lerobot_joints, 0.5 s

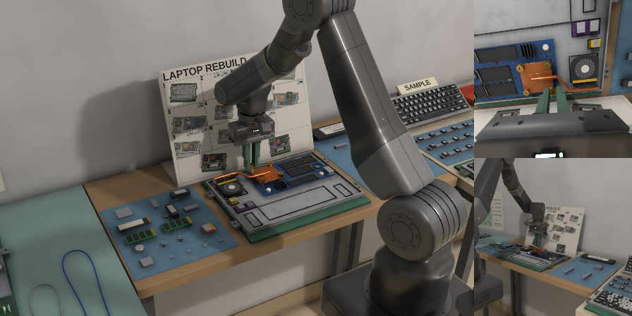R joints -14 46 83 0 51 -165, 586 63 55, 0 0 -100, 2 100 0, 12. Torso joints 433. Base. Camera -507 653 835, 76 -38 -52, -45 -89 -1
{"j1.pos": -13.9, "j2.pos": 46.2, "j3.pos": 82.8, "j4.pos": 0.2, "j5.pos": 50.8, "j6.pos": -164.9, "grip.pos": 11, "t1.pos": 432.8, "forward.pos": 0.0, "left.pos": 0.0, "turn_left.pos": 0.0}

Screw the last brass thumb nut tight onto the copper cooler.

{"j1.pos": -13.3, "j2.pos": 46.8, "j3.pos": 82.7, "j4.pos": -0.2, "j5.pos": 49.9, "j6.pos": -168.3, "grip.pos": 0, "t1.pos": 432.8, "forward.pos": -0.1, "left.pos": 0.0, "turn_left.pos": 0.0}
